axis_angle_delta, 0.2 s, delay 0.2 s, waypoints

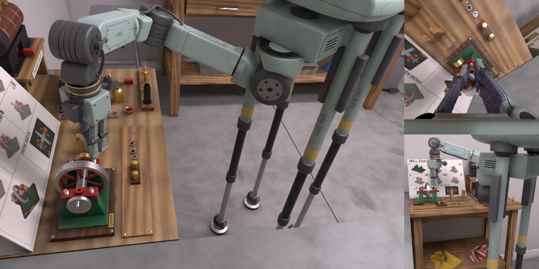R 725 -105 142, 0 0 -100, -29 96 0, 13. Base. Camera 955 425 666, -56 -51 -65, -73 68 9

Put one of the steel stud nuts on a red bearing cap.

position: 0.0 -0.1 -0.5; rotation: -0.11 0.13 -0.98 0.8; gripper: 1.0
base: 0.0 0.0 0.0
